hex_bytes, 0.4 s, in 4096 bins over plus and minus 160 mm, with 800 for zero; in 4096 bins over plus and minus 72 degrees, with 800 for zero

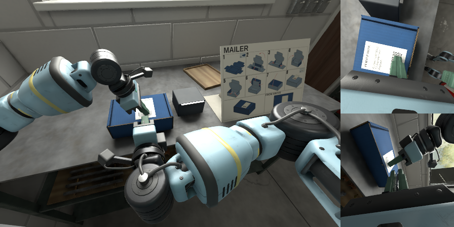R -74 295 266, -20 21 96, -4 -98 21, 8. L -93 343 362, 35 92 18, 21 11 -97, 0. Base. Head 6 44. Camera 429, 0 70 72, 100 0 0

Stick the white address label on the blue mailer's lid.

80A7FB80180080080073974380C4C88057FD7FFA2E800800800800800
